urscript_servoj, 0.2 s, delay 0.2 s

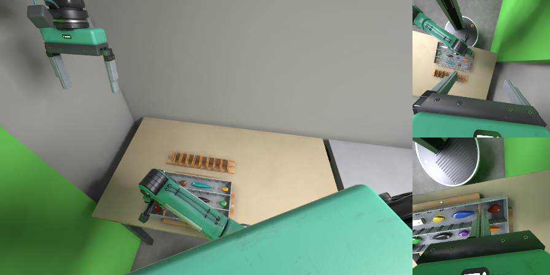R joints 10 -6 -40 92 2 -104 69, 429 47 892, -1 0 -100, 47 88 0, 1. L joints 132 15 -131 83 140 -89 22, 583 117 1380, -24 13 -96, 41 91 2, 110. Torso joints 862. Base. Head -19 50. Camera 128 -24 1648, 60 -21 -77, -32 -95 0
servoj([0.1663, -0.1111, -0.7027, 1.6098, 0.0279, -1.8078, 1.2096]) # right
rq_move(252) # right
servoj([2.2991, 0.2582, -2.2872, 1.4505, 2.4428, -1.5534, 0.3782]) # left
rq_move(0) # left
set_torso([0.862])
set_base([0.000, 0.000, 0.0000])
set_head([-0.3303, 0.8800])

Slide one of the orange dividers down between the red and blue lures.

servoj([0.1627, -0.1081, -0.7002, 1.5919, 0.0293, -1.7825, 1.2064]) # right
rq_move(254) # right
set_base([0.000, 0.000, -0.0001])
